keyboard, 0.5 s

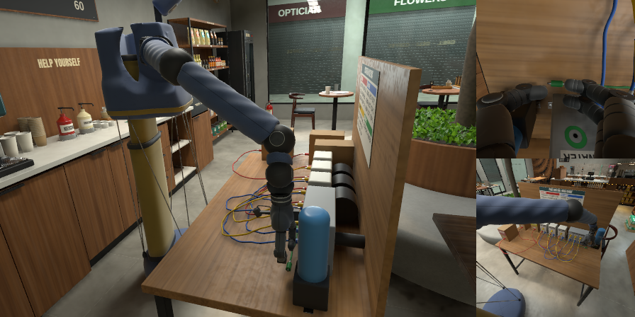R 114 579 738, 6 100 -1, 31 -1 95, 26, tips 0 -25 158, 15 23 160, -15 23 160. Base. Camera 637, -2 34 94, 100 5 0

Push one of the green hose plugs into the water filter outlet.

> d1 f9 s1
